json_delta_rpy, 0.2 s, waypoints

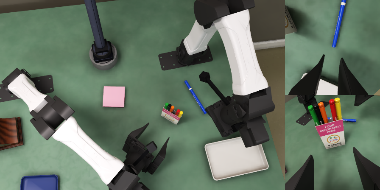R 332 121 90, -59 66 -47, 75 66 0, 75. L 287 312 86, -9 -7 -99, -28 96 -5, 30. Camera 469 41 940, -30 7 -95, 21 98 1

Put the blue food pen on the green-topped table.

{"done": true}
